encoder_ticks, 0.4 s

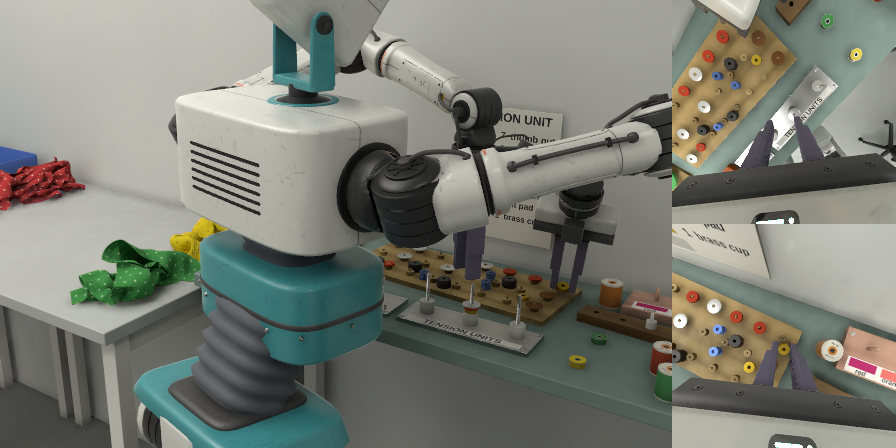R joints 111 41 -122 102 -82 51 -151, 526 -159 36, 24 22 -94, 47 -88 -9, 21. L joints 116 -6 -102 94 -64 74 -113, 326 -103 101, 0 0 -100, -45 -89 0, 38. Torso joints 317. Base. Camera -616 -873 585, 62 72 -33, 76 -65 0
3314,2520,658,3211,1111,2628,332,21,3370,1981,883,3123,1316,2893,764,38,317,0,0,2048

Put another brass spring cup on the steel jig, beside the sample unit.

3401,2519,677,3301,1158,2717,403,15,3376,2147,838,3221,1289,2886,687,38,317,0,0,2048
